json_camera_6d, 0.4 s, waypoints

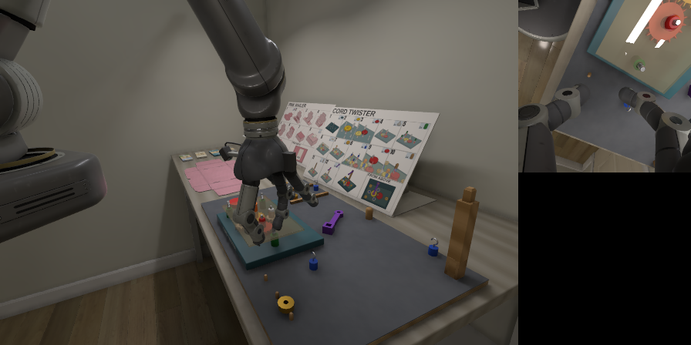R 18 103 509, 8 95 31, 64 -28 72, 36, tips 0 -31 176, 30 125 157, 0 29 178, -30 123 159. Base. Camera 374, -8 -95 -32
{"arm": {"position": [0.018, 0.103, 0.509], "rotation": [-0.766, -0.141, 0.627, 0.638, -0.283, 0.716], "gripper": 0.036, "thumb": [0.000, -0.031, 0.176], "index": [0.030, 0.125, 0.157], "middle": [0.000, 0.029, 0.178], "ring": [-0.030, 0.123, 0.159]}, "base": [0.000, 0.000, 0.000]}

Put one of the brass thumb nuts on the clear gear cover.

{"arm": {"position": [0.039, 0.160, 0.432], "rotation": [-0.463, -0.242, 0.852, 0.883, -0.207, 0.421], "gripper": 0.037, "thumb": [0.000, -0.031, 0.176], "index": [0.030, 0.124, 0.157], "middle": [0.000, 0.029, 0.178], "ring": [-0.030, 0.125, 0.156]}, "base": [0.000, 0.000, -0.001]}
